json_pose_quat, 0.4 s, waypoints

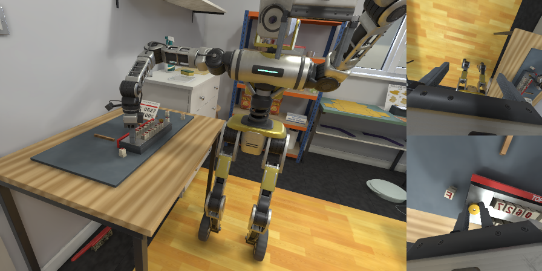R 324 -474 66, 0 0 -100, -87 -50 0, 23. L 458 83 464, 0 0 -100, 0 -100 0, 110. Base. Camera 1000 20 491, -87 -24 -43, -31 95 9
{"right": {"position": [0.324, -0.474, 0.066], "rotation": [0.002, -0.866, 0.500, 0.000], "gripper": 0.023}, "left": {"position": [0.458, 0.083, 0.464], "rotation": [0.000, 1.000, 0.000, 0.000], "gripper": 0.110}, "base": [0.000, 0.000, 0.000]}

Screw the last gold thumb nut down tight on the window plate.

{"right": {"position": [0.324, -0.475, 0.066], "rotation": [0.002, -0.865, 0.501, 0.000], "gripper": 0.036}}
